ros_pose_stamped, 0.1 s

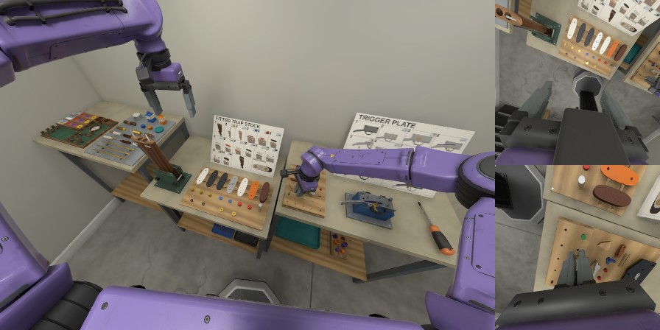R 508 -175 919, 1 2 -100, 96 27 1, 8. L 546 263 1256, 0 0 -100, 0 -100 0, 94. Base. Camera 128 8 1530, 64 6 -77, 9 -100 0
right_pose: {position: {x: 0.5078, y: -0.1746, z: 0.9193}, orientation: {x: -0.605, y: -0.796, z: -0.008, w: 0.002}}
right_gripper: {position: 0.0079}
left_pose: {position: {x: 0.5456, y: 0.2633, z: 1.2563}, orientation: {x: 1.000, y: 0.000, z: 0.000, w: 0.000}}
left_gripper: {position: 0.0940}
base: {forward: 0.0000, left: 0.0000, turn_left: 0.000}

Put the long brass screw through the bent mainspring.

right_pose: {position: {x: 0.4925, y: -0.1943, z: 0.9429}, orientation: {x: -0.640, y: -0.766, z: -0.060, w: 0.007}}
right_gripper: {position: 0.0000}
left_pose: {position: {x: 0.5450, y: 0.2628, z: 1.2568}, orientation: {x: 1.000, y: 0.000, z: 0.000, w: 0.000}}
